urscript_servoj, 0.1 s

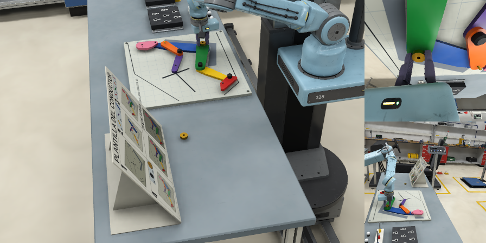R joints 83 65 -67 110 51 73 -31, -223 -396 49, 1 0 -100, 14 -99 0, 25. Torso joints 514. Base. Camera 1469 -709 1061, -76 10 -64, 17 98 -5
servoj([1.4544, 1.1311, -1.1698, 1.9142, 0.8909, 1.2712, -0.5432])
rq_move(167)
set_torso([0.514])
set_base([0.000, 0.000, 0.0000])

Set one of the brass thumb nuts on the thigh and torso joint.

servoj([1.4359, 1.2232, -1.2658, 1.9022, 0.9129, 1.4142, -0.1093])
rq_move(255)
set_base([0.000, 0.000, -0.0002])
